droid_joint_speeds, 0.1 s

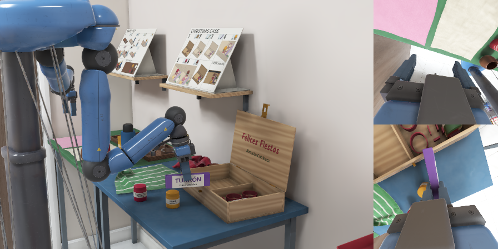R joints 16 -11 135 -2 -115 11, 355 -304 139, 15 -8 -99, -47 -88 0, 18. L joints 62 56 46 0 -103 -62, 383 779 214, 0 0 -100, 0 -100 0, 94. Torso joints 730. Base. Camera -575 -1505 662, 60 77 -21, 79 -62 -1

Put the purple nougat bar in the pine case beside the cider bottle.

[0.22, 0.62, -0.62, 0.10, 0.03, -0.50, 0.85, 0.00, 0.00, 0.00, 0.00, 0.00, 0.00, 0.00, 0.000, 0.000, 0.000, 0.00]
